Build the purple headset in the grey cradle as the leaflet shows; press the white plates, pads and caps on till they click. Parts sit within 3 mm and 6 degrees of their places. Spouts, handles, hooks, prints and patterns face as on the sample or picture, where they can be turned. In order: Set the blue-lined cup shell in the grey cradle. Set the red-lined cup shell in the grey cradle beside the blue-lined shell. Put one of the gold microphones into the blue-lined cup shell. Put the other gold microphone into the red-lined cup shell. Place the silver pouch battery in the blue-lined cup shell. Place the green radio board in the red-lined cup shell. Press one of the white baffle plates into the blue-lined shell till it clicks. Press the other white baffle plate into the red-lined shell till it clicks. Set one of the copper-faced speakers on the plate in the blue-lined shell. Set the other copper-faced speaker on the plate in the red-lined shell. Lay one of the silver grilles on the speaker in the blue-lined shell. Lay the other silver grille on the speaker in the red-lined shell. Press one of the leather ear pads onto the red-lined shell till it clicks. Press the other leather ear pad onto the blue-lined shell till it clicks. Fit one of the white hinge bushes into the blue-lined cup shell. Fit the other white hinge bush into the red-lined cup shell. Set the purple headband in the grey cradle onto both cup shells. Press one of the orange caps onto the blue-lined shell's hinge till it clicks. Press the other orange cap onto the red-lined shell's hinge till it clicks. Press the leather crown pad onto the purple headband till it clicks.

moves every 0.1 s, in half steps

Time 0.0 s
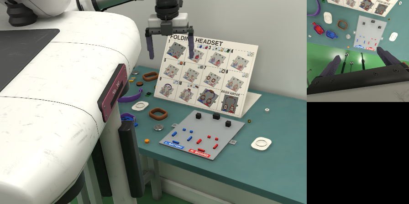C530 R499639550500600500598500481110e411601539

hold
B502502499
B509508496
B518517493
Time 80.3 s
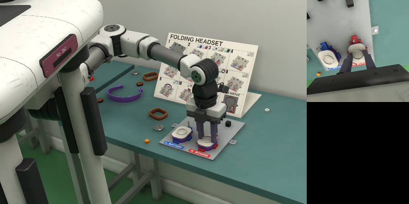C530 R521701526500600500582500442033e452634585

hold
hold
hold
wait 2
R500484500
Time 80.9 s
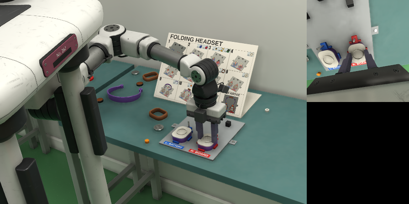C530 R521701526500600500582500442037e452634586

R497468503
R475462523500498500500
R452468547500496500503
R432480568500494500500
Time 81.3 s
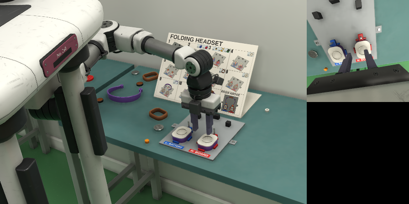C530 R517695529500600500582500443037e445630588

R420490576500494500500
R415498579498494501500
R416500580499494503500
R416500580501494502500
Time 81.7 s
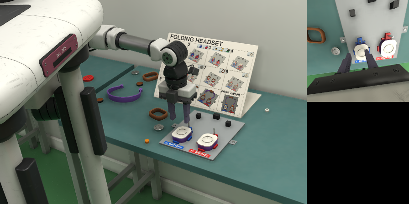C530 R499693547500600499585499447040e420629593

R416500580501494502500
R416500580500494500500
R416500580500494500500e381508480
R416500580501494502500e385508474
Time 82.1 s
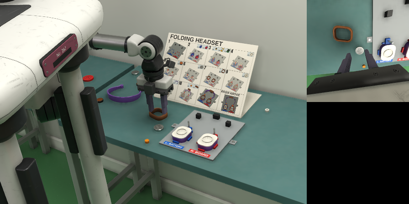C530 R483693562500600499587499450040e394630591

R417500580501494502500e393510469
R417500580501494502500
R416500580500494500500
R416502580500494500500
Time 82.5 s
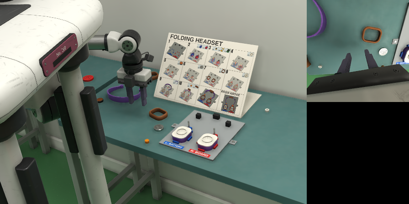C530 R464693581500600499589500455040e373632583

R416502580501494502500
R416500580501494502500
R416500580503494501500
R417502580502494499500
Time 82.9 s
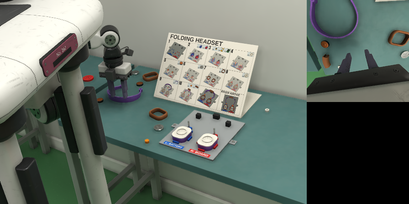C530 R446693597500600500591500458040e359633574

R417508578500494500500
R422518574500494500500
R428528567501494502500
R449536550
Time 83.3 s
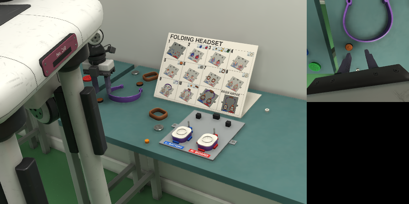C530 R430696613500600499593500462040e352635568

R469538530501496502500
R488530513
R496516506
R501506502
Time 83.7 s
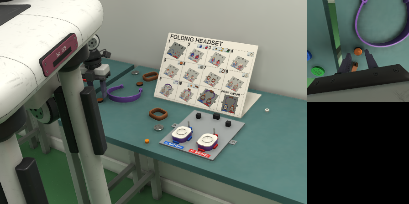C530 R426702617499600500593500464040e351638567

hold
hold
hold
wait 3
R500510500499500498500
